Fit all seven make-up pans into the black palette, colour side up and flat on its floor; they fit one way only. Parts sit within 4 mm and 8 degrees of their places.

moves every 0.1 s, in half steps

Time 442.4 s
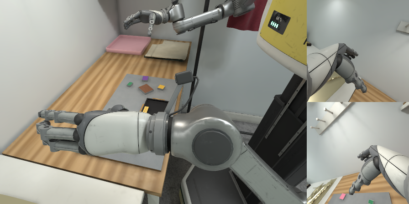C541 R482565455456533417410477538104t509490633i525612635m507613635r489613631e613550497 L466557309434539564575534557104t509510633i525388635m507387635r489387631e586598265

R503498498 L503498498
R503504498 L503504498
R503518498e497520500 L502518499e500518503
R502532499e498536501 L502534499e498536501
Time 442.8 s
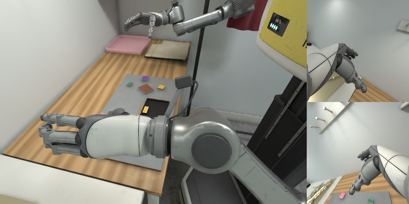C541 R482568455456533417410477538104t509490633i525612635m507613635r489613631e613552496 L466561309434539564575534557104t509510633i525388635m507387635r489387631e587599266

R502540499e498544501 L502542499e498544501
R502538499e498542501 L502538499e497542500
R503528498e500532503 L503528498e496536498
R503512498 L503514498e496518498
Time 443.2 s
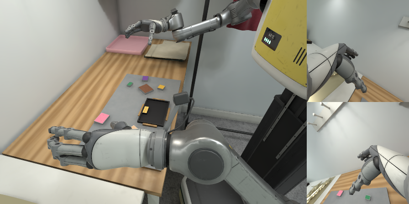C541 R482576455456533417410477538104t509490633i525612635m507613635r489613631e613561497 L466568309434539564575534557104t509510633i525388635m507387635r489387631e586608265

hold
L503498498
hold
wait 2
Ri499500500m500495500r500499500
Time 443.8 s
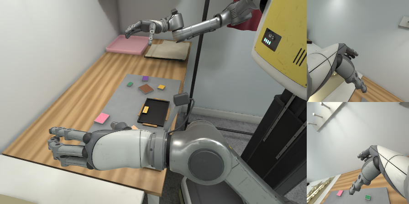C541 R482576455456533417410477538104t509490633i525612635m507613635r489613631e613561497 L466568309434539564575534557104t509510633i525388635m507387635r489387631e586608265

Ri496500500m499469495r499481501
Ri494500500m499443473r499449488
Ri493500499m500446455r500435456
Rm500470454r501455447
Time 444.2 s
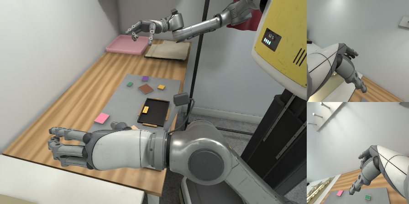C541 R482576455456533417410477538077t509490633i519610635m505556608r488559615e613561497 L466568309434539564575534557104t509510633i525388635m507387635r489387631e586608265

Rm501491477r502484460
Ri499504499r501498484
Rm501500496r501499493
R500498497t501503501i500501500m500500495r500501495
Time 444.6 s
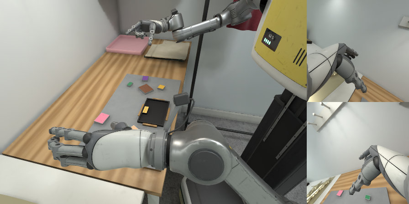C541 R482576455456533417410477538073t509490633i516611635m507547584r489542575e613561497 L466568309434539564575534557104t509510633i525388635m507387635r489387631e586608265

R496500488t501507501i500494501
R491502474502500499500t502510501i500491501
R484504457505500496500t502510500i500491500
R476508443508502494500t502509499
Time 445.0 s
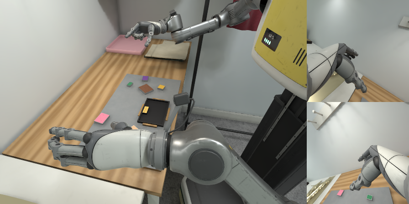C541 R480577450456535417410478538057t510500634i516600637m506547580r489544571e609562497 L466568309434539564575534557104t509510633i525388635m507387635r489387631e586608265

R469514426511502492500t502509497i500498498
R461518412515502489500t502509494i500496499
R459522406516502488500t503510492i500492496
R459524406519504486500t503510491i500490493
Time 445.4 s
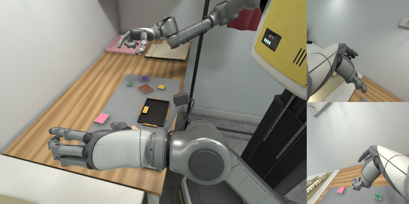C541 R471582432458546422409481537041t513513628i516593635m506547580r489544571e594562499 L466568309434539564575534557104t509510633i525388635m507387635r489387631e586608265

R459526406523504484500t501504495i500491490e373462515
R461528408525504480500t501502497i500491492e359458506
R460530410528506477500i500496495e356472488
R461536412531506478500t500501499i500497498e358490467
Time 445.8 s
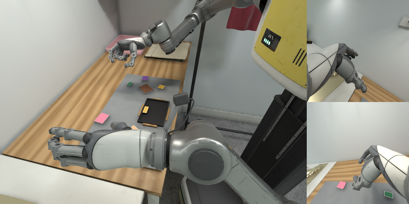C541 R462590412463564433408487538030t514518622i517581624m506547580r489544571e565557499 L466568309434539564575534557104t509510633i525388635m507387635r489387631e586609265

R464542413532504477500t500501500
R465548414533504474500t500502500
R466554419533504474500t500503501i501496499r500500499
R468560425533504474500t500499500i500500501r500499500
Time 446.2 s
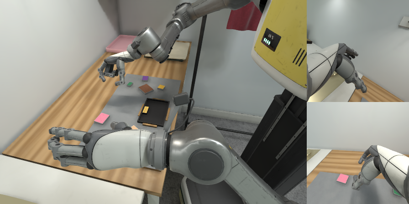C541 R454603395475584451408495539027t515520622i517580623m506547580r489544571e538562484 L466568309434539564575534557104t509510633i525388635m507387635r489387631e586608265

R473564435529504479500t500501500i500499500r500499500e411526411
R480564448523504484500i499502500e435524424
R487556465513502491500t500501500i500501500r500501500
R493546480
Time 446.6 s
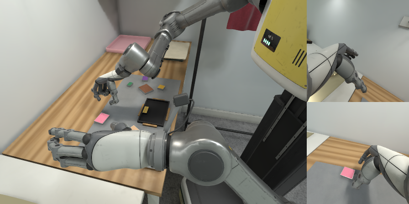C541 R449617384485593467409500541027t515521622i517580623m506547580r489543571e524568468 L466569308434539564575534557104t509510633i525388635m507387635r489387631e586609265

R497528492
R500514497
R502506499
hold
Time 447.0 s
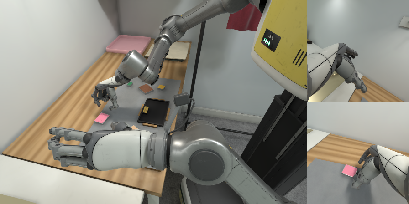C541 R448622382485593467409500541027t515521622i517580624m506547580r489544571e524570466 L466568308434539564575534557104t509510633i525388635m507387635r489387631e586609265

hold
hold
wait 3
R504496499
hold
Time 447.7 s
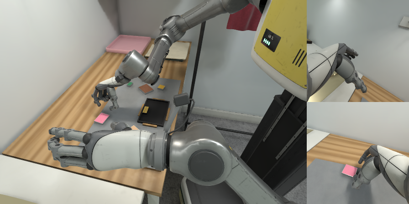C541 R449622382485593467409500541027t515521622i517580624m506547580r489544571e524570466 L466568308434539564575534557104t509510633i525388635m507387635r489387631e586609265

hold
hold
R497508492
R492516486
R490522483
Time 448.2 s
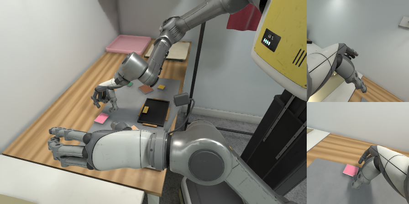C541 R448624381485593467409500541027t515521622i517580624m506547580r489544571e524572464 L466568309434539564575534557104t509510633i525388635m507387635r489387631e586609265

R488526484
R491526484e491510477
R493522487
R496518491
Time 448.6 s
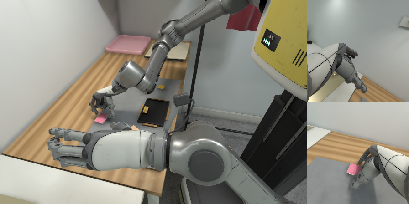C541 R445630377485593467409500541027t515521622i517580624m506547580r489544571e522574460 L466568308434539564575534557104t509510633i525388635m507387635r489387631e586609265

R498518494
R499514496
R499512496
R500508497
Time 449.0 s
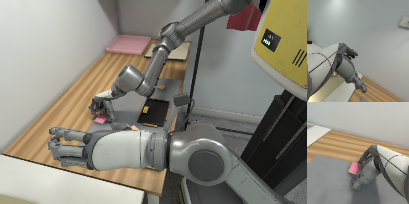C541 R444633376485593467409500541027t515521622i517580624m506547580r489544571e523576457 L466568308434539564575534557104t509510633i525388635m507387635r489387631e586609265

R502506499
hold
hold
hold
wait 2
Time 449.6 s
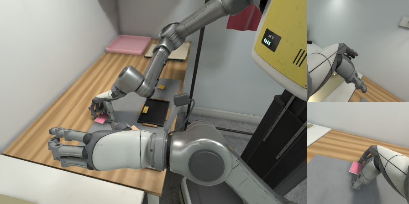C541 R444634376485593467409500541027t515521622i517581623m506547580r489544571e523577457 L466568308434539564575534557104t509510633i525388635m507387635r489387631e586609265

R503496500500502500500
R503488500
R503486500
R503488500
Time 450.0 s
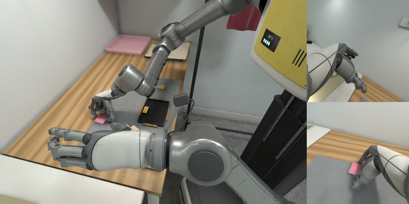C541 R444632376485593467409500542027t515521622i517580624m506547580r489544571e523576457 L466568308434539564575534557104t509510633i525388635m507387635r489387631e586609265

hold
hold
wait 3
Rt500503500i500496500
Rt501505500i501495500
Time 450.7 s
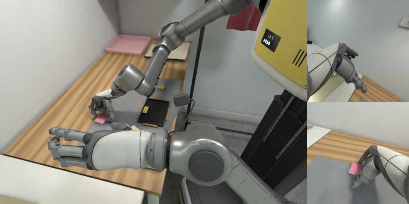C541 R445632376485593467409500542024t515522622i517578624m506547580r489544571e523576458 L466568308434539564575534557104t509510633i525388635m507387635r489387631e586609265

Ri501495500
Rt501505500i500498500
Rt500501500
Rt500503499i500496499m500500499r500500499
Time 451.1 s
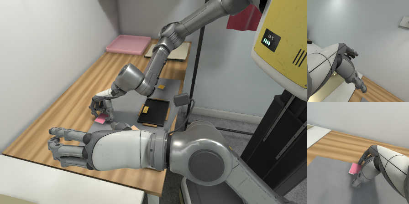C541 R445632376485593467409500542021t515525623i517576624m506547580r489544571e523576458 L466568308434539564575534557104t509510633i525388635m507387635r489387631e586609265

Rt500506498i501493498m500500496r500500497
Rt500507498i501492497
R503492500t500508498m500500497r500500497
R503480500t500508498m500500497r500500497e491488501
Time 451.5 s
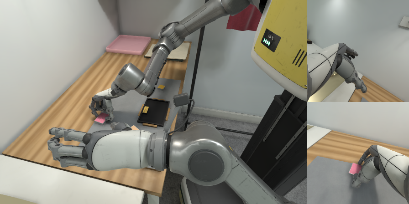C541 R445631376485593467409500542021t515525622i517576624m506547576r489544568e523576458 L466568308434539564575534557104t509510633i525388635m507387635r489387631e586609265

R507472500500492500500t500505499i501494499m500500497r500500497e489478513
R516470501500480500500t500504499i501496499m501500497r500500497
R526474501500464500500t500504499m500501497r500501498
R534482500500448500500t500504499i501495498m500500499
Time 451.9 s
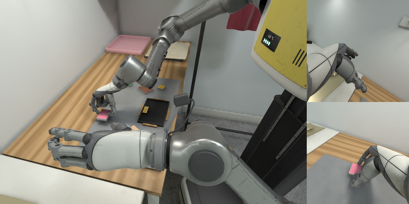C541 R449625376492593465402500522021t515525622i518576624m507548572r489545564e522570464 L466568308434539564575534557104t509510633i525388635m507387635r489387631e586609265

R540490501500440500500t500505499m500500499r500501499
R544492503499438498500t500506499i500494498m500500499r500501499e499438550
R548494502499438498500t500507499i500493498m500501498r500501498e493432542
R552494500499438498500t500507498i501493498m500501498r500501498e487428534
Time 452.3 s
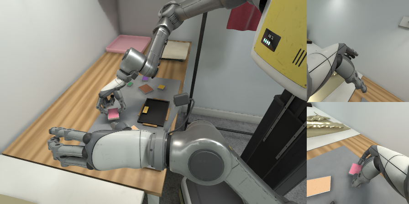C541 R459625376509593465403500476022t515524623i517576624m507548570r489546562e523558474 L466568309434539564575534557104t509510633i525388635m507387635r489387631e586609265

R554496500499438498500t500508498i501492498m500501498r500501498e479424522
R556498499499436498500t500508498m500500498e469416512
R558498498499436498500t500508498e455404496
R562498497499438498500e443392479
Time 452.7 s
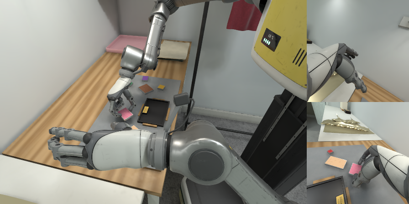C541 R472625376524593473425500434022t515525622i517576624m507548568r489547561e517541477 L466568309434539564575534557104t509510633i525388635m507387635r489387631e587608265

R565496498499438498500
R566498496500438497500t500508498r500500499
R560498498500446497500t500508498
R553498501502456499500t500508498
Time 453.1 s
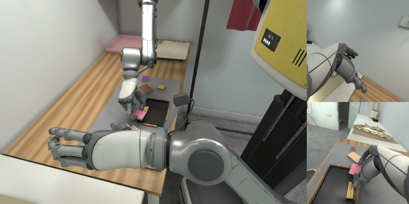C541 R486625376533593484458499409021t515525622i517576624m507548568r489547560e502517465 L466569308434539564575534557104t509510633i525388635m507387635r489387631e586609265

R546500502502466499500t500508498
R536502501502478499500t500508498
R523504501502490499500t500508498
R512508499502496499500t500507499i501493498
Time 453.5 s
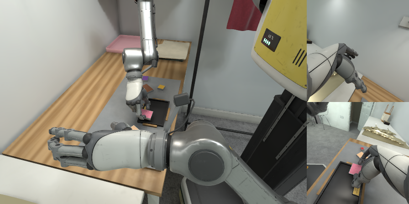C541 R492626377535593489471500404022t515525622i517576624m507548568r489547560e497509456 L466568309434539564575534557104t509510633i525388635m507387635r489387631e586609265

Rt500504499i501495498m500500501r500500501
R502502499t500504499i501496498m500500502r500499502
Rt500504499m500499503r500499503
Rt500504499m500499503r500499503
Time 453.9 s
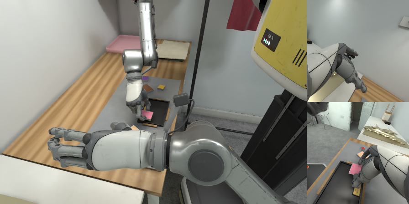C541 R492627377535593490472500404021t515524623i517576623m507548571r489546563e497510455 L466568308434539564575534557104t509510633i525388635m507387635r489387631e586608265

Rt499504499i500496499m500499503
hold
hold
R504500499499500498500
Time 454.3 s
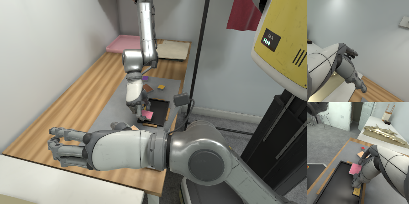C541 R492627377535593490472500404021t515524622i517576624m507547573r489545564e497510455 L466568308434539564575534557104t509510633i525388635m507387635r489387631e586608265

R504500499498500494500
R503502500497500492500
R503502500497500492500
R503504500498500494500t500504499r500499501
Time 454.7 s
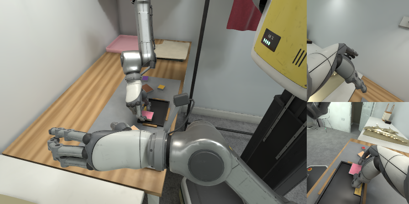C541 R493627377540591488472500404021t515524622i517576624m507547573r489545564e495508450 L466569308434539564575534557104t509510633i525388635m507387635r489387631e586609265

R504504499t500504499
R504504499t500504499
R503502500t499504499
R503502500t499504499
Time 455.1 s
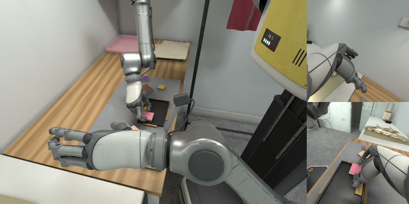C541 R493628377541590488472500404021t515524622i517576624m507547573r489544565e494509449 L466568308434539564575534557104t509510633i525388635m507387635r489387631e586609265

R504504499t499504499i501496499
R503506500t499504499
R500506500t499504499
R499506498t499504499
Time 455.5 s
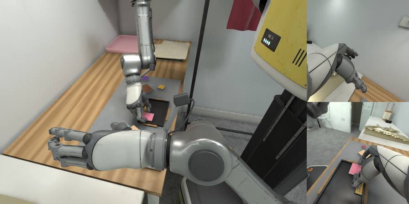C541 R493630377541590488472500404021t515524622i518576624m507547573r489544565e494511449 L466568308434539564575534557104t509510633i525388635m507387635r489387631e586609265

R500504497t499504499
Rt499504499
Rt499504499
Rt499504499
Rt499504499
Rt499504499
Rt499504499
Rt499504499
Rt499504499
Rt499504499
